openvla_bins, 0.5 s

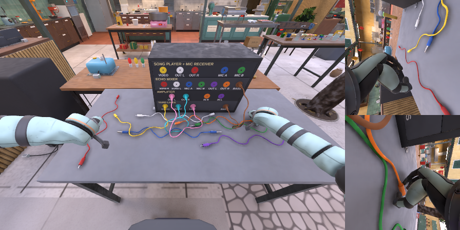R 488 37 691, 53 55 65, -3 -75 66, 14, tips 14 21 90, 14 58 91, 5 37 62. L -333 70 496, -52 55 65, -4 75 -66, 14, tips 14 -21 90, 14 -58 92, 6 -36 63. Base. Head 0 35. Camera 520, 0 -70 -71

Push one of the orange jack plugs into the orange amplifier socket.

128 128 128 128 128 128 13 128 131 128 128 122 128 128 128 128 128 128 128 128 128 128 43 128 128 128 128 128 128 128 128 128 128 128 128 128 128
